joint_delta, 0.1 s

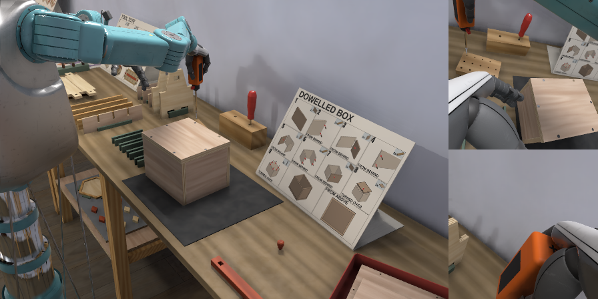R joints 73 22 -69 54 41 -57 63, 693 -212 216, 12 18 -98, 92 -38 4, 33, tips -3 22 121, 21 67 124, 6 72 127. L joints 70 9 -75 90 81 -59 79, 372 -163 287, -62 -58 -52, -78 37 51, 96, tips 16 13 123, 21 -104 125, 4 -106 126. Torso joints 459. Base. Camera -672 -934 739, 80 35 -48, 41 -91 1

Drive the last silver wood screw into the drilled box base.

R505503503508503489498485t512534490i499484495m499480492 L500500500501499500501499t500500500i500498500m500500500 B500500500
